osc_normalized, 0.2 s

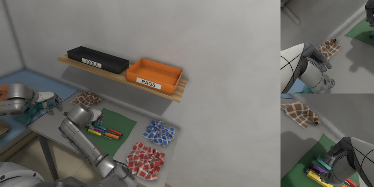R 591 59 45, 7 -4 -100, 100 6 7, 27, tips 15 29 134, 25 72 135, 7 73 135, -11 73 131. L 555 312 83, 17 -3 -99, -97 17 -17, 27, tips 15 -29 134, 25 -73 136, 6 -73 135, -12 -73 132. Base. Camera 62 -352 752, 78 25 -57, 38 -91 13

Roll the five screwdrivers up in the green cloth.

[-0.017, -0.033, 0.055, -0.003, -0.002, 0.000, 0.47, 0.000, 0.000, 0.000, 0.000, 0.000, 0.000, 0.000, 0.000, 0.000, 0.000, 0.000, 0.000, 0.000, 0.000, 0.000, 0.000, 0.000, 0.000, 0.46, 0.000, 0.000, 0.000, 0.000, 0.000, 0.000, 0.000, 0.000, 0.000, 0.000, 0.000, 0.000, 0.000, 0.000, 0.000]
